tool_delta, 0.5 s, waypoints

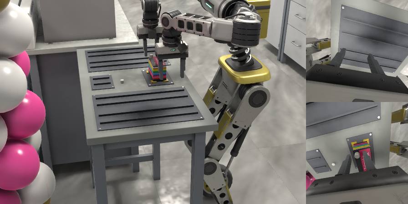R -17 669 1767, 0 100 0, 98 0 19, 36. L 59 642 1465, 0 100 0, -98 0 -19, 67. Base. Camera 765, -1 46 89, 100 1 0

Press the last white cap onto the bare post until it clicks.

R468431487500500500500 L500500500 B500500500
